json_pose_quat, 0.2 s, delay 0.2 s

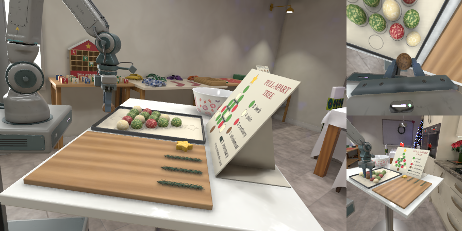R 355 -88 79, 0 -1 -100, 18 -98 1, 41. Base. Camera 412 -912 303, 22 93 -28, 97 -20 10
{"arm": {"position": [0.355, -0.088, 0.079], "rotation": [0.004, 0.996, 0.092, -0.003], "gripper": 0.041}, "base": [0.000, 0.000, 0.000]}

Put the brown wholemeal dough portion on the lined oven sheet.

{"arm": {"position": [0.381, -0.001, 0.072], "rotation": [0.001, 0.996, 0.092, -0.002], "gripper": 0.040}}
